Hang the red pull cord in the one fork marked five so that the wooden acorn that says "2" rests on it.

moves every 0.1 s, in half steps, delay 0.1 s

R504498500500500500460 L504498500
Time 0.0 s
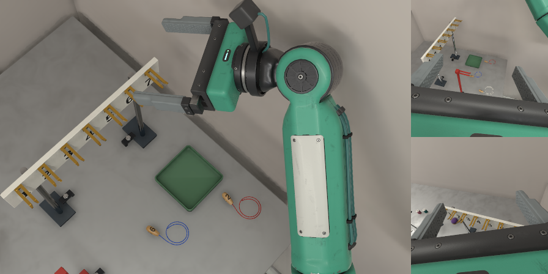C569 R486671343410535526529505596110e550696248 L450670241546537580584511447110e432674107

R505506498498502499460e511506506
R509518496497502496460e527518505
R515540493495504493460e546532507
R523560492492508489471e555538500
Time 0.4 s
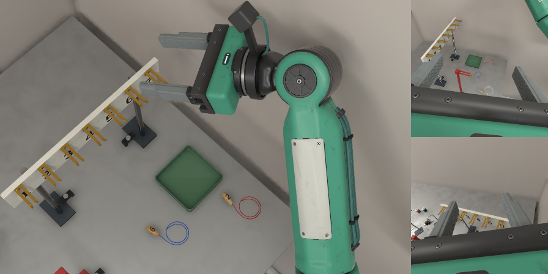C569 R487674342411537526530506595058e552698249 L450670241546537580584511447110e432674108

R528578490491510484500e544534486
R533592486488512480500e529528472
R534602484486514479500
R535606483486514479500
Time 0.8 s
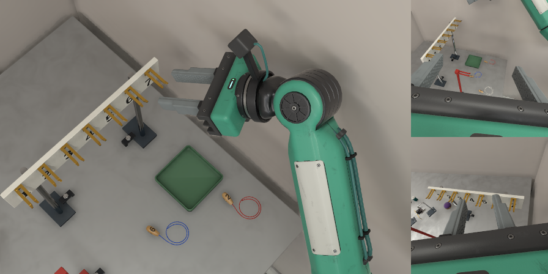C569 R492692340419550530539508592040e562705246 L451670241546537580584511446110e432674108

R536606483486514479500
R538608484486514479500
R538606484486514479500e542524482
R539606483487512477500e553526490
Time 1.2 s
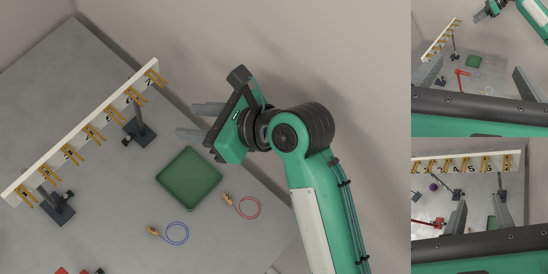C569 R499714336431565532549510586040e565710237 L451670241546537580584511447110e432674108

R541608484487512477500e540520485
R537604482488514480500e520514479
R536604481488514480500
R538604480487514477500 L501498498
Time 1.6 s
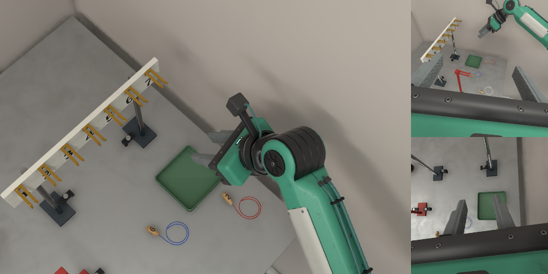C569 R507737333445577531559509580040e574714233 L451670241546537580584511446110e432674108

R540602481487514477500
R543604480487514477500e510504490
R543602480489514478500e512504495
R542598482491514479500e508504498
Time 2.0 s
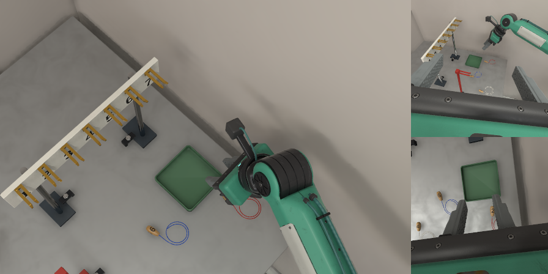C569 R515759329462588529568506573040e576716229 L450670241546537580584511447110e432674108

R537590482490512481500
R532574483493510485500
R526554487494508490500
R520536488495506493500
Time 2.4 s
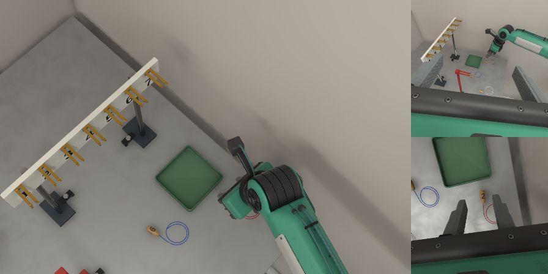C569 R522777325475593526574501567040e577717228 L450670241546537580584511447110e432674108

R513516493
hold
R503500499
hold
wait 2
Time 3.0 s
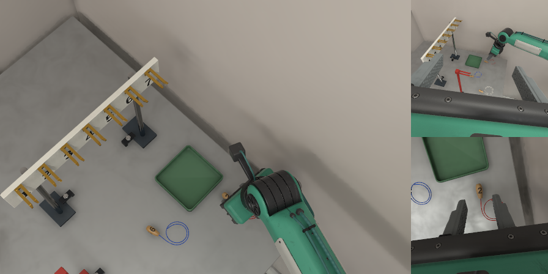C569 R523781324478594524575500566040e577717228 L450670241546537580584511447110e432674108

hold
R504496500
hold
R504498500
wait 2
R498512504500500500489
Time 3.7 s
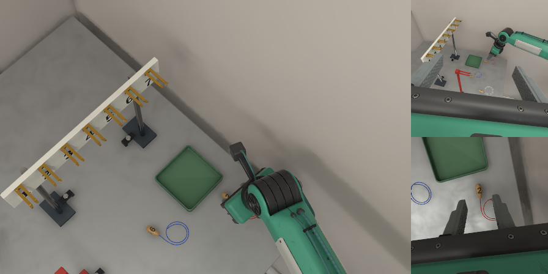C569 R524780324478594524575500566040e577717228 L450670241546537580584511447110e432674108

R494526506
R492540511501498498500
R489548512
R490542510500498500500
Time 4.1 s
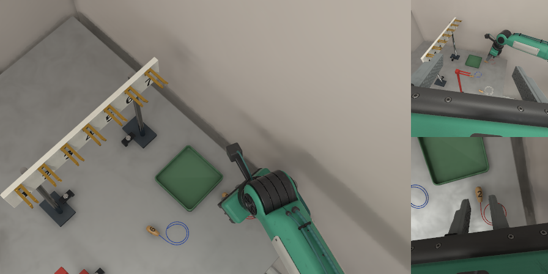C569 R522785325479595524575500566029e576716231 L450670241546537580584511447110e432674108

R493534508
R496526507
R497522505
R499512502
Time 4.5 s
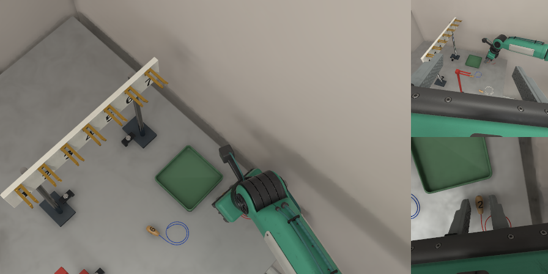C569 R520794327479595524574500567029e575714236 L450670241546537580584511447110e432674108

hold
hold
hold
R503498499500500500471
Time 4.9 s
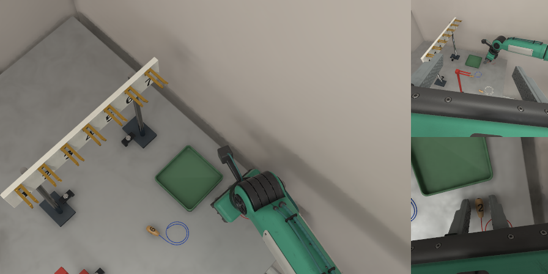C569 R520795328479595524574500567029e575714237 L450670241546537580584511447110e432674108

hold
hold
hold
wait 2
R503492499
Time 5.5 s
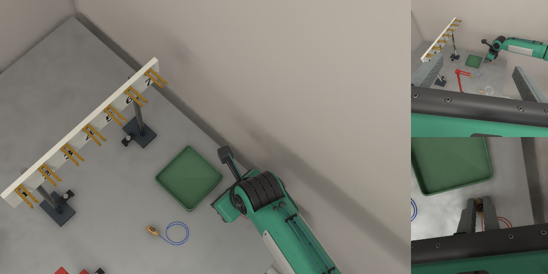C569 R520795328479595524574499567012e575714237 L450670241546537580584511447110e432674108

R503478499501500503500e505502498
R500458500504500505500e508506489
R501436503506500506500
R497420501512498511500
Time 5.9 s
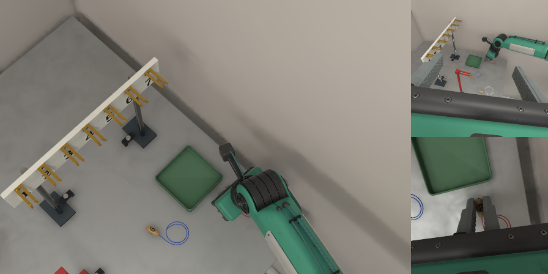C569 R519789328477594526574500567012e576715235 L450670241546537580584511446110e432674108

R493410505519498520500
R491408504525498525500
R488410505526498528500e520512459
R489412508528498529500e533514468
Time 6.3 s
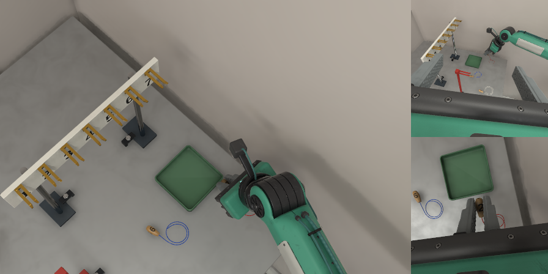C569 R517771329464585538573500568012e578717226 L450670241546537580584511446110e432674108

R489414508528498529500e536514476
R489412508528498529500e531510476
R488412505529498527500e526508478
R488412505530498528500e524506481
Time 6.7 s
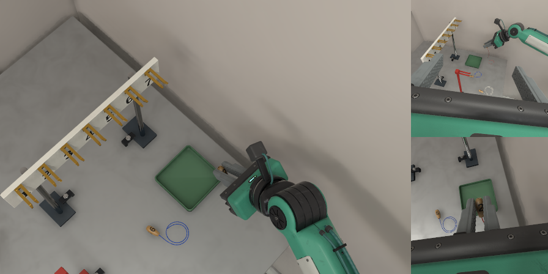C569 R515753330448568552572502569012e584720219 L451670241546537580584511446110e432674108

R485412506529498530500e524506486
R481416506529498530500e520504493
R474422506528498529500e519504499
R466428504528498529500e517502507
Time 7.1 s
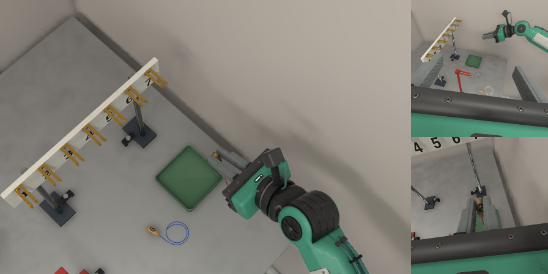C569 R511735331436544563571501570012e589721215 L450670241546537580584511447110e432674108

R459432505528500529500e514502517
R450440504529500527500e512502527
R442446507529498527500e511500542
R435452506529498527500
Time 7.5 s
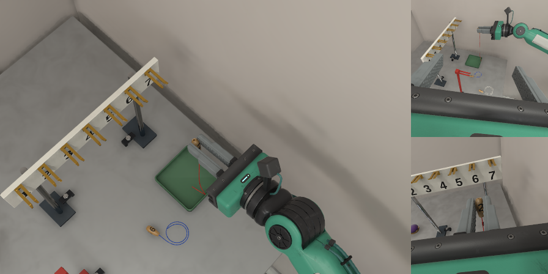C569 R500722332430517569571501571012e592721218 L451670241546537580584511447110e432674108

R431458505528498529500
R429462505528498529500
R434466505527498526500
R446470502522500521500
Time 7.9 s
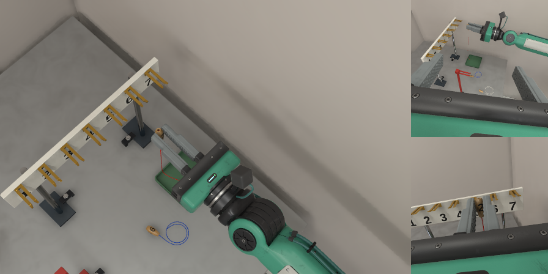C569 R485714334429489569570501572012e594720231 L450670241546537580584511447110e432674108

R462476502515500515500
R479484500510498508500
R494492499
hold
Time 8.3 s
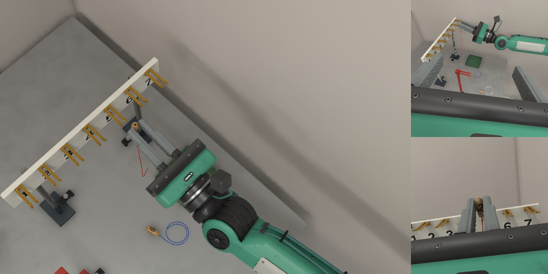C569 R478710335430476567569500572012e591717242 L450670241546537580584511447110e432674108

hold
hold
hold
hold
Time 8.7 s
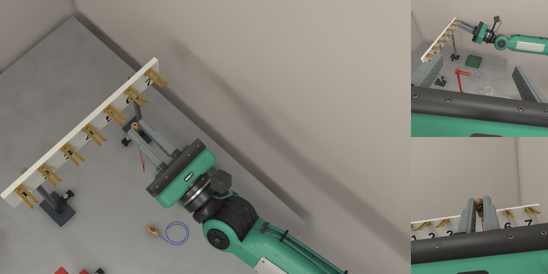C569 R478710334430476567569500572012e592717243 L451670241546537580584511447110e432674108

hold
hold
hold
hold
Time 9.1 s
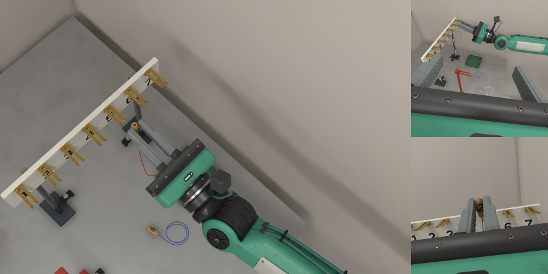C569 R478710334430476567569500572012e591717243 L450670241546537580584511447110e432674108

hold
hold
hold
hold
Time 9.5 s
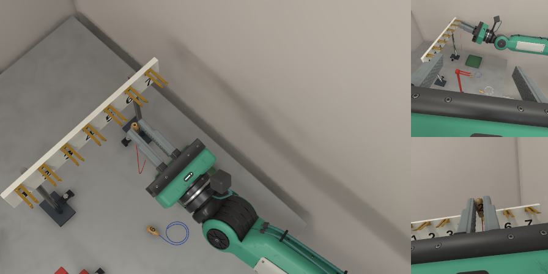C569 R478710334430476567569500572012e591717243 L450670241546537580584511447110e432674108

hold
hold
hold
hold
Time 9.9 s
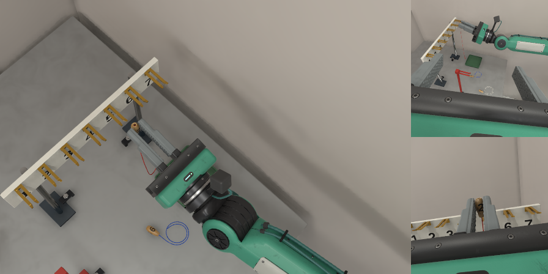C569 R478710334430476567569500572012e591717242 L450670241546537580584511447110e432674108

hold
hold
hold
hold
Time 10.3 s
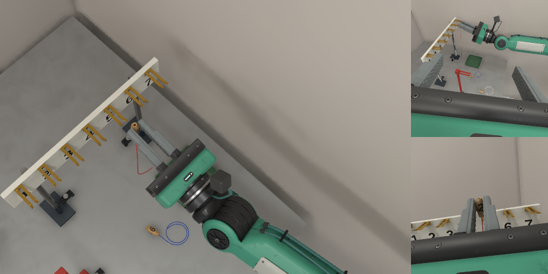C569 R478710334430476567569500572012e591717242 L450670241546537580584511447110e432674108

hold
hold
hold
hold
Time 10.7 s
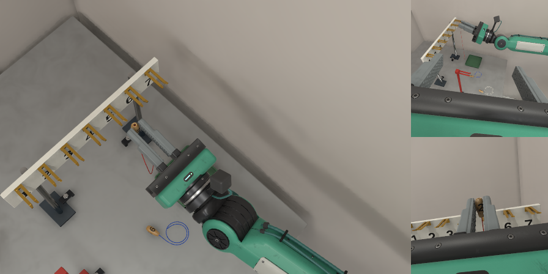C569 R478710334430476567569500572012e591717242 L450670241546537580584511447110e432674108

hold
hold
hold
hold
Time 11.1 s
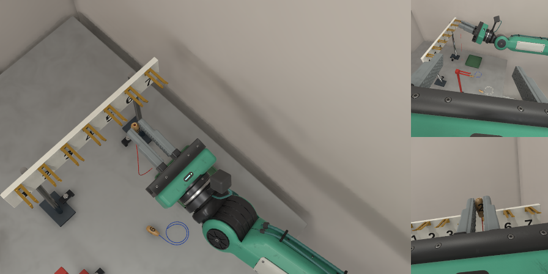C569 R478710334430476567569500572012e591717242 L450670241546537580584511447110e432674108

hold
hold
hold
hold
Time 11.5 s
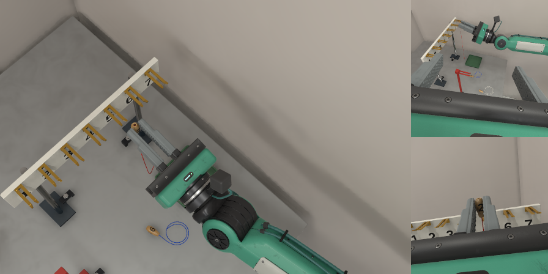C569 R478710334430476567569500572012e591717242 L450670241546537580584511447110e432674108

hold
hold
hold
hold
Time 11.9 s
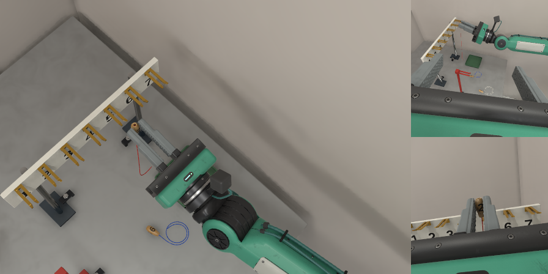C569 R478710334430476567569500572012e591717242 L450670241546537580584511447110e432674108

hold
hold
hold
hold
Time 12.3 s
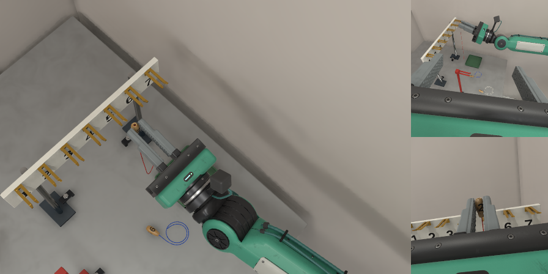C569 R478710334430476567569500572012e591717242 L450670241546537580584511447110e432674108

hold
hold
hold
hold
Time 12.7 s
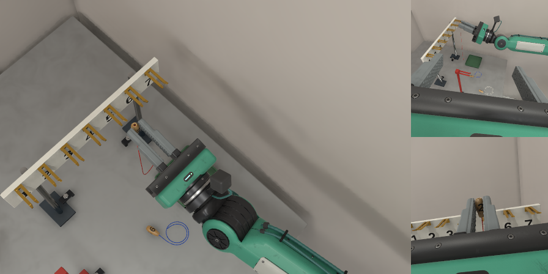C569 R478710334430476567569500572012e591717242 L450670241546537580584511447110e432674108

R496504507
R489508517504502497500
R482510524
R478510527504500497500
R479508525
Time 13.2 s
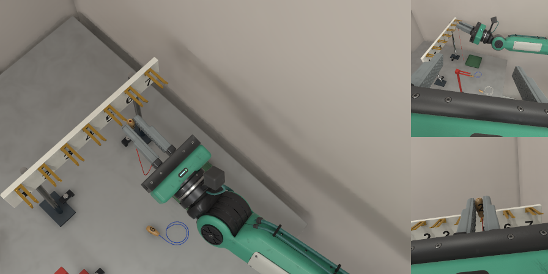C569 R475712337430475567570498572012e589715246 L450670241546537580584511447110e432674108

R483504523501500498500
R482502520
R483500518
R489504512
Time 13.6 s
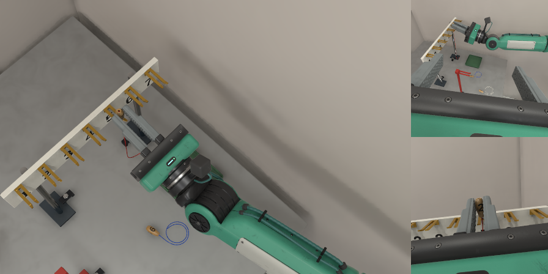C569 R470713342430475567569496572012e584712252 L451670241546537580584511447110e432674108

R497506505
R502506501
R503506499
R503508499
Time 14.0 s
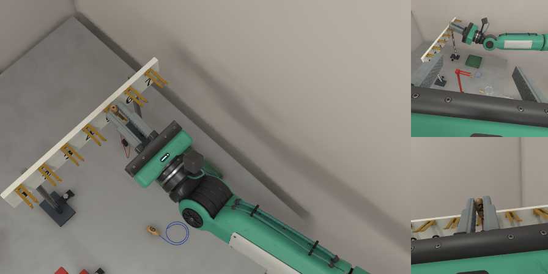C569 R468715344430475567569496572012e582710255 L450670241546537580584511447110e432674108

R503508499
hold
hold
hold
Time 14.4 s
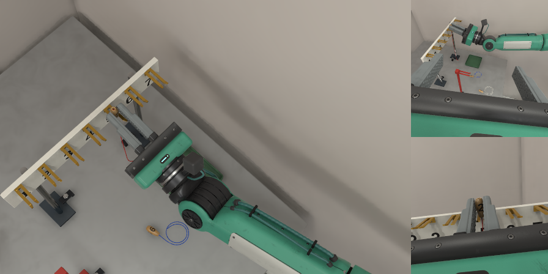C569 R468716344430475567569496572012e582710255 L451670241546537580584511447110e432674108

hold
hold
hold
hold
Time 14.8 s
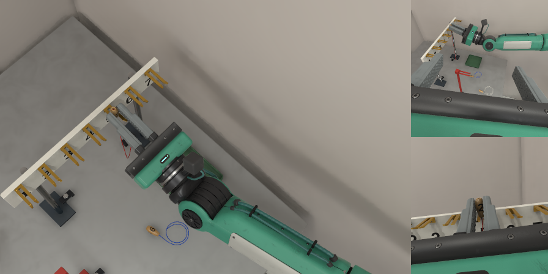C569 R468716344430475567569496572012e582710255 L451670241546537580584511447110e432674108

hold
hold
hold
hold
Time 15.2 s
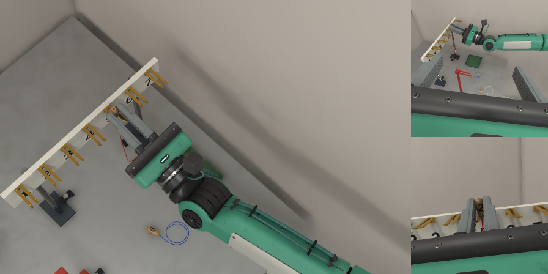C569 R468716344430475567569496572012e582710255 L451670241546537580584511447110e432674108

hold
hold
hold
hold
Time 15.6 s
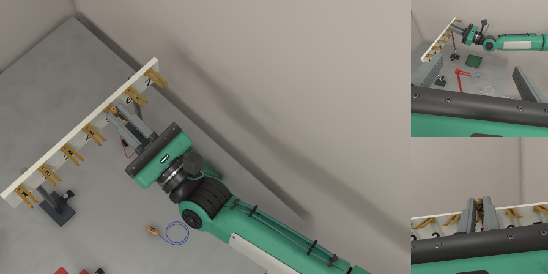C569 R468716344430475567569496572012e582710255 L451670241546537580584511447110e432674108

hold
hold
hold
hold
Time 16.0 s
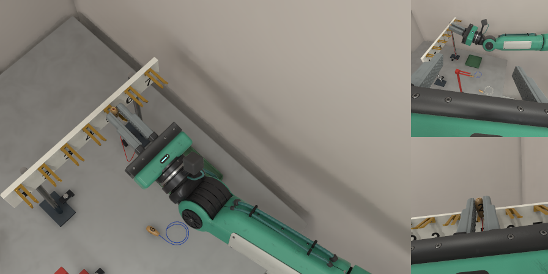C569 R468716344430475567569496572012e582710255 L451670241546537580584511447110e432674108

hold
hold
hold
hold
